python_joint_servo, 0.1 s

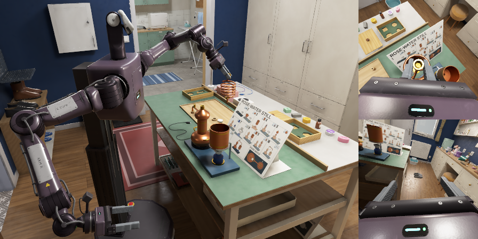R joints 97 140 -136 92 -3 66 -153, 226 -541 964, 90 40 -18, 44 -84 32, 110. L joints 119 56 -93 110 -75 -4 -47, 575 204 1229, 63 -13 -77, -21 -98 0, 23. Torso joints 782. Base. Camera 476 -1133 1634, -12 89 -45, 99 12 -3
right.servo_j([1.696, 2.446, -2.367, 1.606, -0.055, 1.145, -2.663])
right.gripper.move(0.110)
left.servo_j([2.080, 0.982, -1.621, 1.915, -1.310, -0.078, -0.819])
left.gripper.move(0.023)
torso.move(0.782)
base.move(0.000, 0.000, 0.000)

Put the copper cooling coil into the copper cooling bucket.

right.servo_j([1.696, 2.446, -2.367, 1.606, -0.055, 1.146, -2.663])
left.servo_j([2.156, 0.855, -1.677, 1.949, -1.305, -0.067, -0.654])
left.gripper.move(0.012)
